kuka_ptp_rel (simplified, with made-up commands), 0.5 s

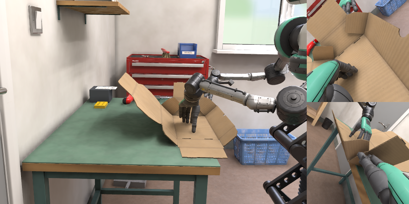R joints -2 48 2 101 100 -61 -70, 438 -269 789, 17 30 -94, 43 83 35, 29, tips 56 104 74, 26 142 98, 4 154 102, -18 145 97, -40 123 85. L joints 48 21 -41 79 71 -77 -55, 523 34 795, 1 -3 -100, -5 100 -3, 96, tips 15 11 123, 21 -106 124, 3 -106 125, -12 -107 121, -28 -104 102. Torso joints 234. Base. Camera 624 1189 1152, 5 -97 -22, -100 -6 2

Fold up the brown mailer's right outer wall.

R: PTP_REL {A1 15.05, A2 0.62, A3 -10.89, A4 -3.81, A5 -4.56, A6 -7.29, A7 3.54}
R: GRIP(29.9)
R: SET_index({index_x 0.7, index_y -0.1, index_z -0.7})
R: SET_middle({middle_x 0.9, middle_y 0.3, middle_z -1.1})
L: PTP_REL {A1 -0.04, A2 0.03, A3 -0.03, A4 0.22, A5 -0.08, A6 -0.01, A7 0.17}
L: SET_middle({middle_x 1.2, middle_y -0.3, middle_z 0.2})
